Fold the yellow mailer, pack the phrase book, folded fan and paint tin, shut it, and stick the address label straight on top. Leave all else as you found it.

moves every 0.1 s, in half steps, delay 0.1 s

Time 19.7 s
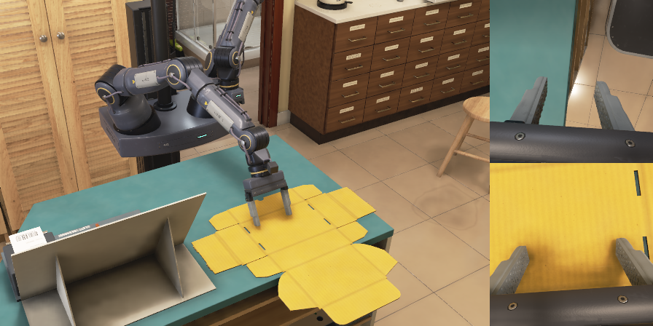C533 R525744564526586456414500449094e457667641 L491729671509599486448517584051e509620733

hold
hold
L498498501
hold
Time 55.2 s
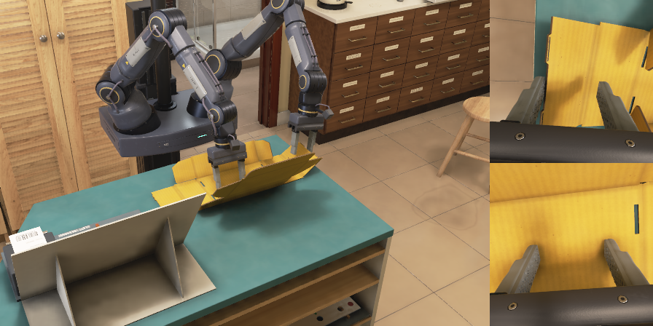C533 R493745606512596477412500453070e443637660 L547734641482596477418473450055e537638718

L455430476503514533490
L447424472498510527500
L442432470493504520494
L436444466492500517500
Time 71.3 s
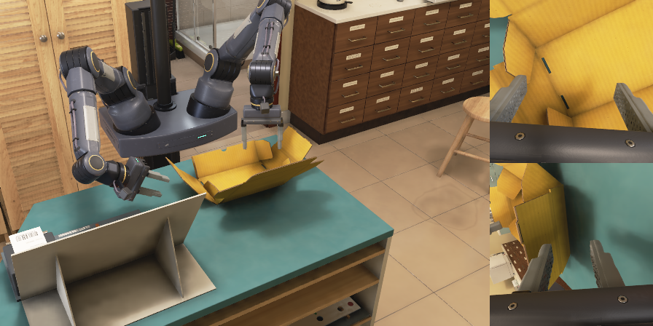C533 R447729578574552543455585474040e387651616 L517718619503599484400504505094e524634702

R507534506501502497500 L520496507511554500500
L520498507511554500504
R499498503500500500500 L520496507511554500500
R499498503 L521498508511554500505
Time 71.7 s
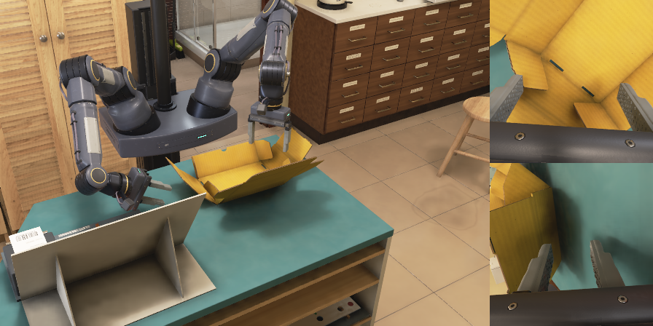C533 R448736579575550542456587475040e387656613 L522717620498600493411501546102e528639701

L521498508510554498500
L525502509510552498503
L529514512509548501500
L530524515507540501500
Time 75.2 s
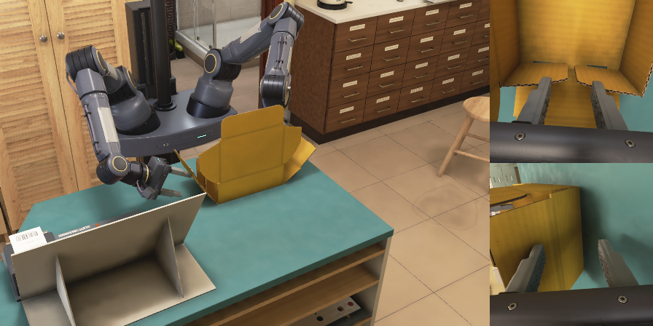C533 R461731587576550543457587475057e391651616 L524729627500600501451499587042e534644700

L500528506
L500528506
hold
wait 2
R503498501
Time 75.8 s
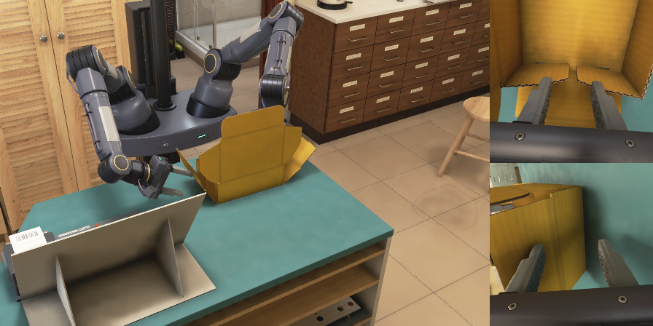C533 R462731587576550543457587475057e391651616 L523729627501600499451501587042e534644700

R503496501
hold
hold
hold
R518492512501502502508
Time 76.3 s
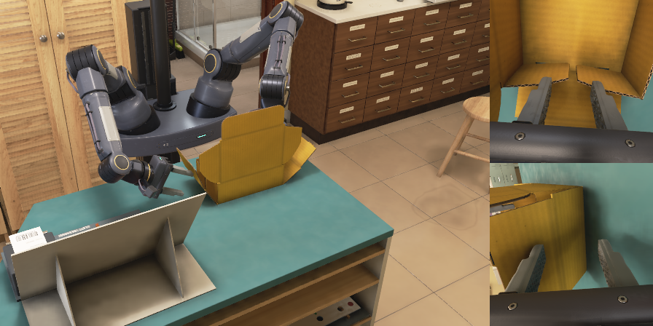C533 R462730587576550543457587475057e392651616 L523729627501600499451501587042e534644700

R535484522499502503515
R556474535497500503500
R570470542495500509511
R569476540490500517500
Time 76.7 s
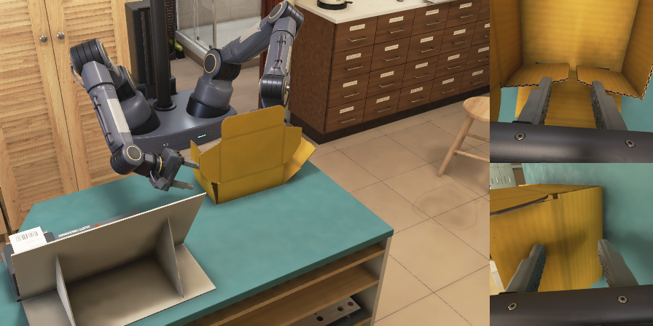C533 R473726593574553541453585474070e396646620 L523729627501600499451501587042e534644700

R558484534484500529491
R538498523479500537500e559458551
R521510513475500543493
R512514508473500548500
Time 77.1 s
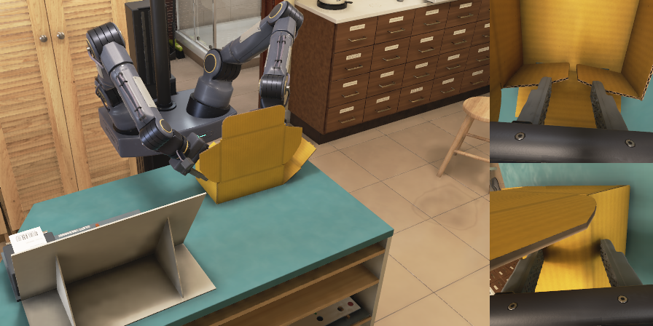C533 R481725598556576531433565463056e408637631 L523729627501600499451501587042e534644700

R507516506473500548500 L501528508
R506518504474500546500
R505518502473500544500
R504518500465502535500
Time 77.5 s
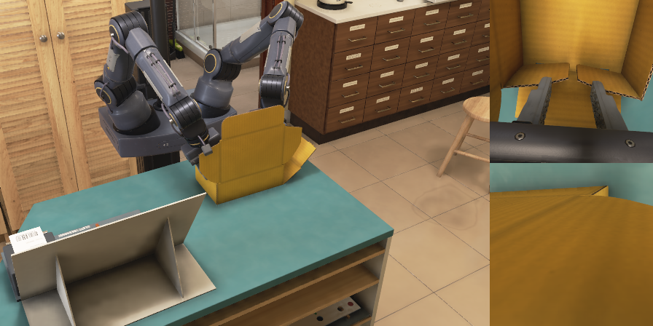C533 R482728599525596513416528453056e423634642 L523729627501600499451502587042e534644700

R505518496459504522494
R504520494458504509500 L501524508
R502522490460504502488 L501518508
R501524491464504498500 L501514508
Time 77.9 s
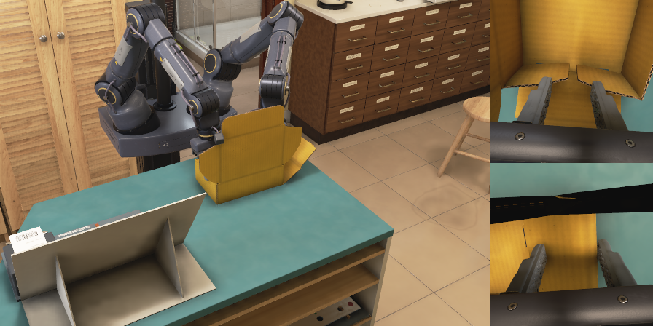C533 R483731597514598486413506451049e429631652 L523729627501600499451501587042e534644700

R502526495466500492494 L501512508
R500530494470500486500
R498532494474500485493 L498512505
R497532493474500485500
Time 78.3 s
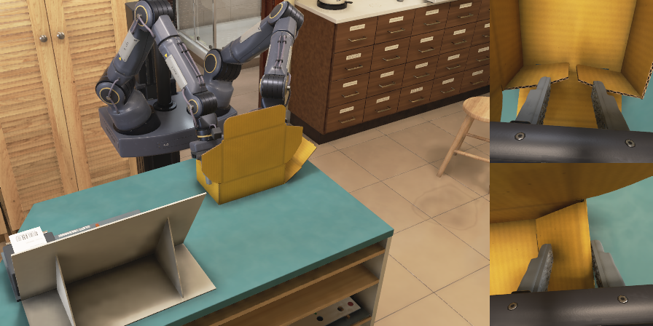C533 R483735595521590462413500451035e433629661 L524729627500600500451501587044e534644700

R495528493474500485495
R493524494483500490500
R492524497495502498495
R492516497
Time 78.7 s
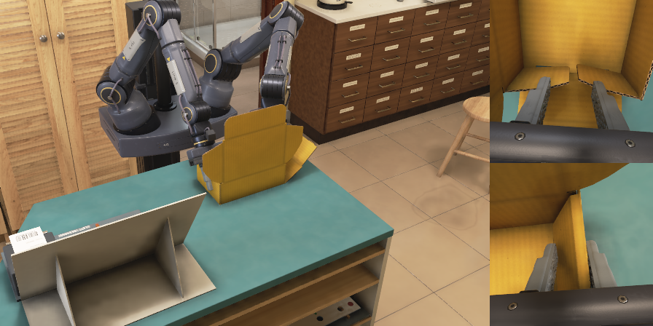C533 R483740594529581450413501451028e439632666 L524729627501600500451501587044e534644700

R490514498501502502490
R487512495
R484512494500502504490
R484512494499502507490
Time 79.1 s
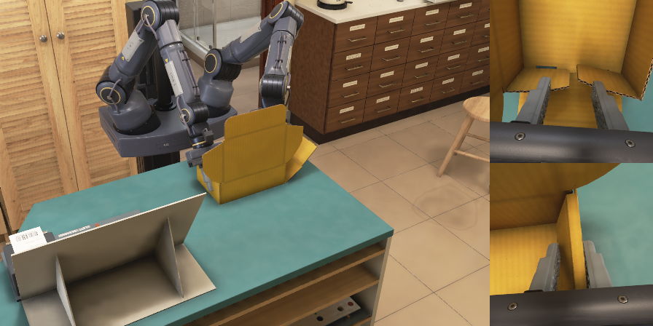C533 R483740594531581450413502450024e437631664 L524729627501600500451501587044e534644700

R484510494499502507490
R482508494499502507490
R482508494499504509490
R485508495501504508491
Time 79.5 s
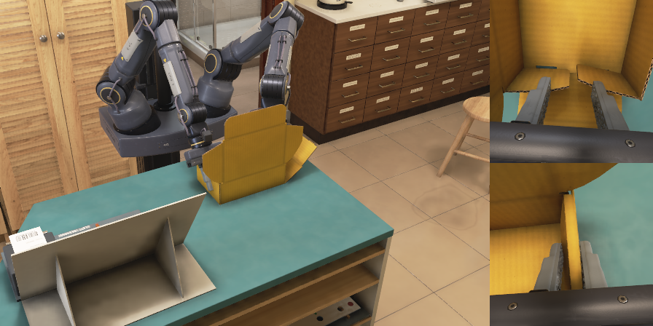C533 R482739593531581450413502450016e436631664 L524729628501600500451501587044e534644700

R487506495500502506492
R490504496
hold
R490502498500504504500
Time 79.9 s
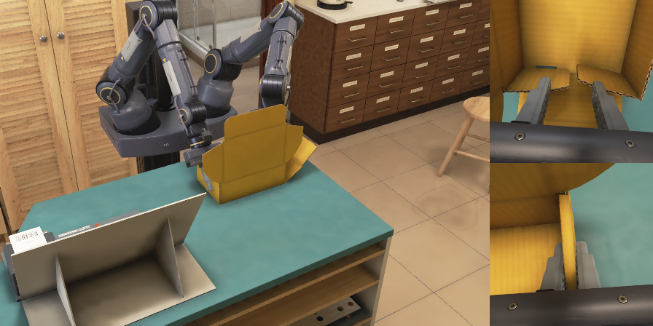C533 R481739593530581450414501450010e436631663 L524729627501600500451501587044e534644700

R490502498500504504497
hold
hold
R493512499
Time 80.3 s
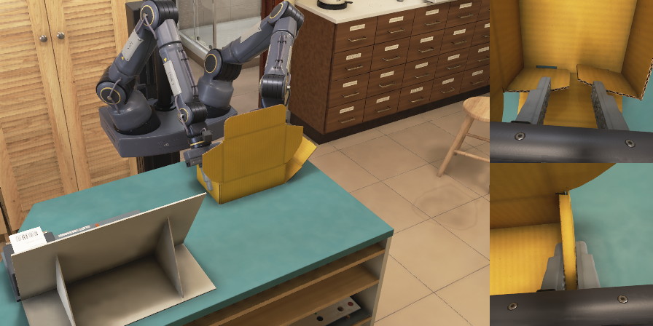C533 R481739593529581450414500450009e437631664 L524729627501600500451501587044e534644700

R493522499
R493530499
R492534497
R492536497
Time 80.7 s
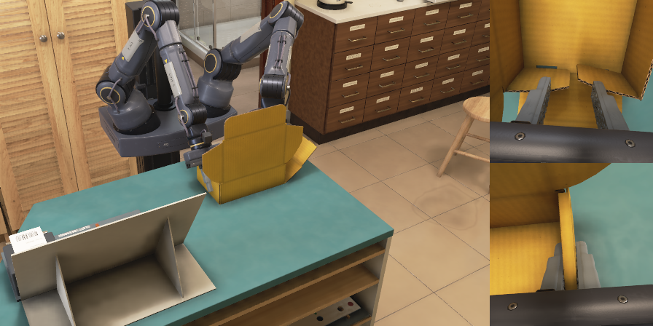C533 R481741593530581450414500450010e438632663 L524729627501600500451501587044e534644700

R493536499
R492538497
R492538497501504502510
R491534495497504503500
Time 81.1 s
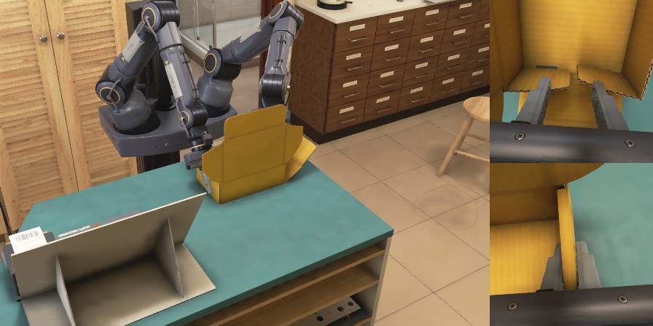C533 R481742593529582451414500450010e438632662 L524729627501600499451501587044e534644700

R491532495495504504500
R489532494492504508500
R491526493491504508500
R495514493494502500500
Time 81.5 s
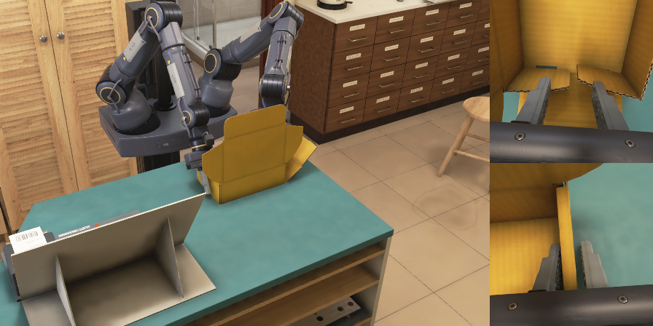C533 R480743593523584450413494450020e441633665 L524729627501600499451501587044e534644700

R500504496498502490500
R501502497497502488500
hold
hold
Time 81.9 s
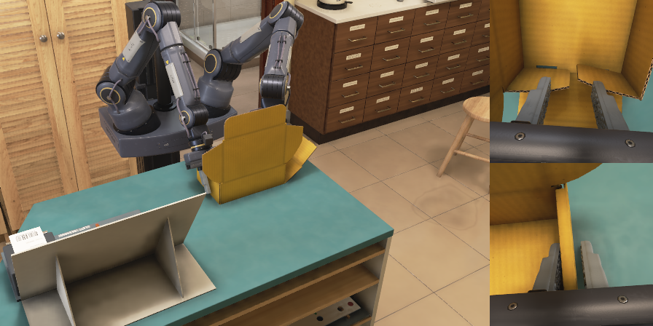C533 R480742593527583451413499451020e439632664 L524729627501600500451501587044e534644700

R497506497497502499487 L500482504
L503452507502496504497
R497506497497500499500 L511434511497480512500
L523436518495462519492
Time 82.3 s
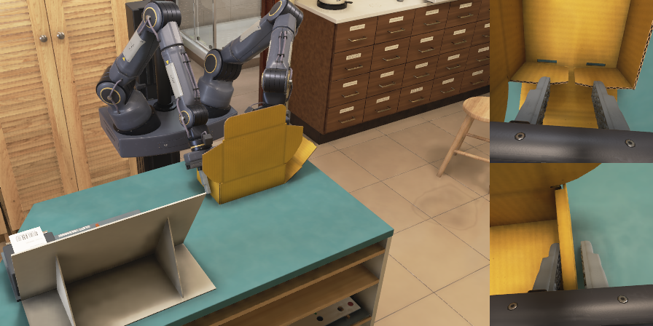C533 R480742593527582450413499451020e439632664 L524723628498600500448499585045e533642702

L533452521496454526500
L532470519495452528496
L532478519496452528500
L532478519496452528500
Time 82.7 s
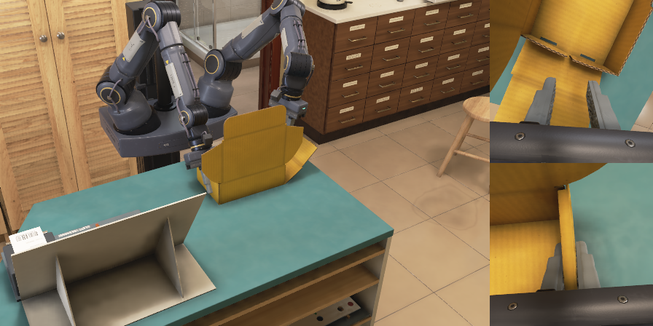C533 R480742593528582450413499451009e438632663 L533713633478597491420487559033e536639714

L535482520499452529500e520506537
L537486521500452530500
L540494522503456533500
L544496523507456536500
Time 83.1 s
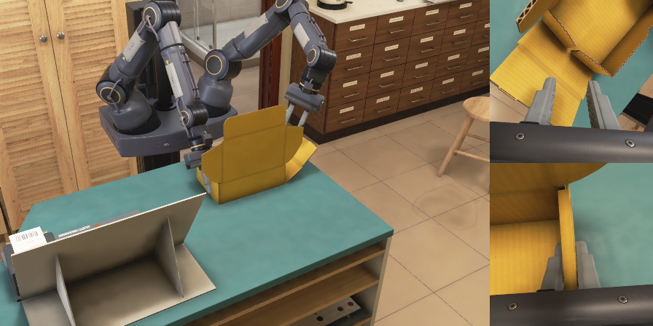C533 R480742593528582450413500451009e438632663 L541710638461590481410466527033e540641722

L544500521509458535500
L544502523510460535503
L546504522511460537500
L546508517509460537506
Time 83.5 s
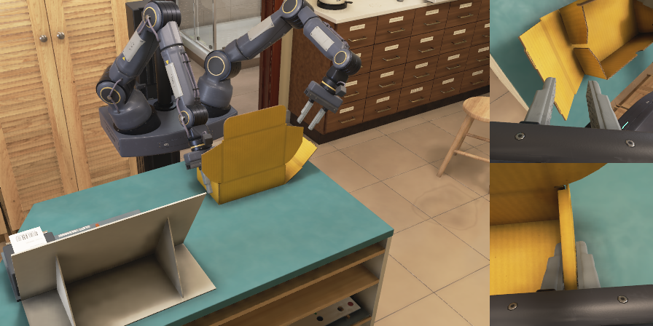C533 R480742593528582450413499451009e438632663 L551710642446580473417444500033e544645724

L547516515511462541500
L543526508513468540500
L532550504509476535500
L518570501499486529500
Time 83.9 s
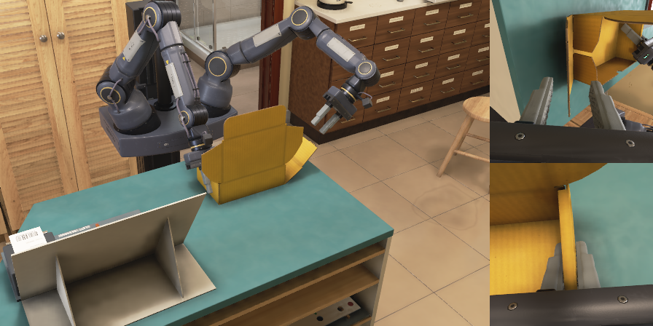C533 R480742593528582450413499451009e438632663 L561715644433564463441424474039e551655725

L507578501494492522500
L497574497494498516500
L478560490495500509500
L464542483497500503500
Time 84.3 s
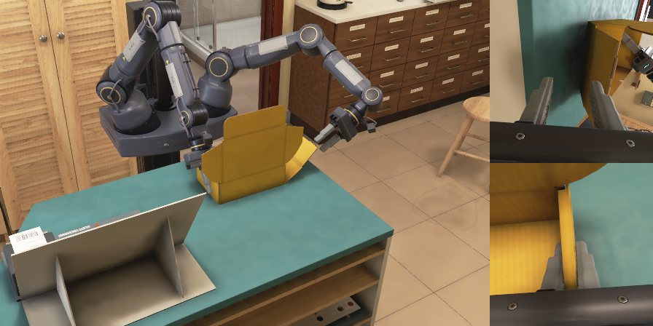C533 R480742593528582450413499451009e438632663 L562732644425552458455414474039e558669723

L473522488
L490504496500500500500
hold
hold
hold
